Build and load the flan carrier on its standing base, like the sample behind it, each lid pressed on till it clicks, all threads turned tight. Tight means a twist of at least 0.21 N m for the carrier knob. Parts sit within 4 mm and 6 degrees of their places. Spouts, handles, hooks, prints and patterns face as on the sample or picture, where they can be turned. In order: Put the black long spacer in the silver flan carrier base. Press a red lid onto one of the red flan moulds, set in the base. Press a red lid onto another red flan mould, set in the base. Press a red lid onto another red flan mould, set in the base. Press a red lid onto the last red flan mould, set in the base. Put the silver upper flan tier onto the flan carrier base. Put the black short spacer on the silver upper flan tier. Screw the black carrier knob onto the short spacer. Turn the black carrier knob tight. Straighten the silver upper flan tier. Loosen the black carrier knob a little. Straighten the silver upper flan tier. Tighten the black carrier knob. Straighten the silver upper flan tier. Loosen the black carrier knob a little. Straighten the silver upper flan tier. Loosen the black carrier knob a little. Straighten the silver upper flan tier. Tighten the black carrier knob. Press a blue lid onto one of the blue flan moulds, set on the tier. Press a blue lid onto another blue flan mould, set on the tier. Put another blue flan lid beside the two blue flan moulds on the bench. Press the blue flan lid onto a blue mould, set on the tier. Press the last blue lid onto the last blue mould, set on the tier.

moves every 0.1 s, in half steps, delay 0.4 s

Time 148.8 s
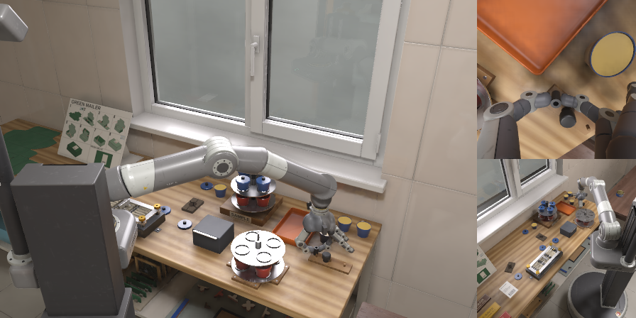C528 R569770570500600500599500517013t500479659i530625657m500516661r470622660e484658542

R479434495i500492506r500495503e484432484
R460418489i500492505m500489495r500495503
R443416484i500492505r500493505
R427424480i500492505r500492505
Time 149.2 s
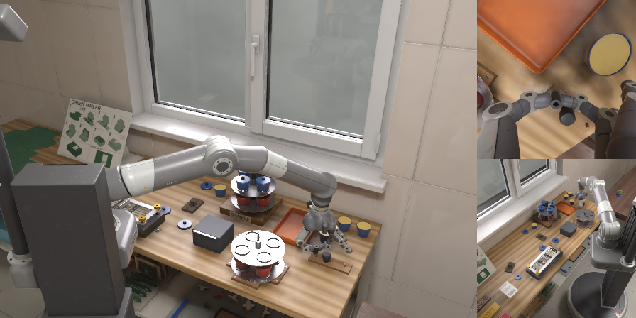C528 R569767570500600500599500517012t500480657i530617663m500515659r470614666e484657542

R417430480i500492505r500495503
R415434479i500492504r500501499
R414438477i500493504r500500499
R412440476i500494503r500498501
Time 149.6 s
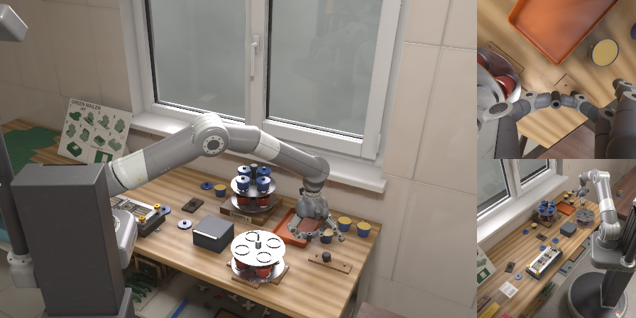C528 R560751568501600501599499517011t500480657i530607670m500515660r470607671e478638539

R412440476r500496502e431426475
R412442476m500489494r500495502e428432474
R412450476500498503500e427440480
R417462480r500496501e434450485
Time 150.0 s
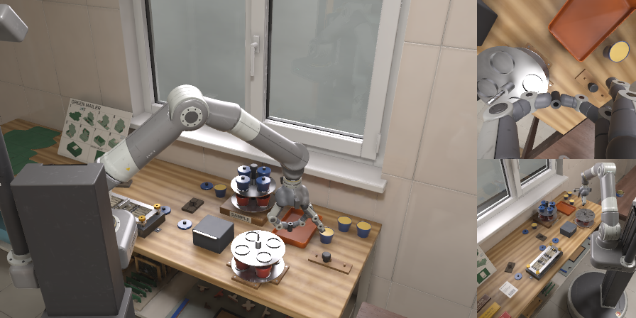C528 R541736563502600501598498517011t500480657i530598675m500515660r470603673e465615534

R444488486r500497501e462472490
R470510492
R489514498
R497506500
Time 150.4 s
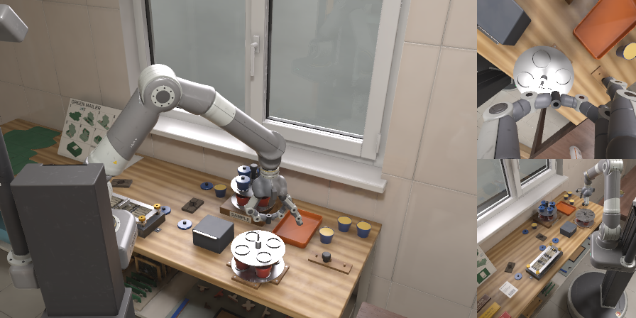C528 R522725558502600501598498518011t500480657i530595676m500515660r470598675e448599529

hold
hold
hold
hold
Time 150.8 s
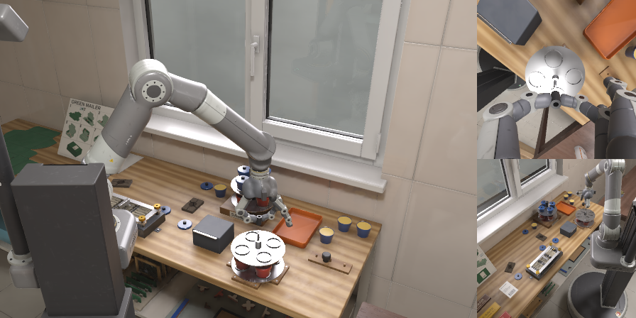C528 R516725557501600501598499518011t500480657i530595676m500515660r470595676e443595528

R498514501498500501500
R500530503
R501532502
R500524500
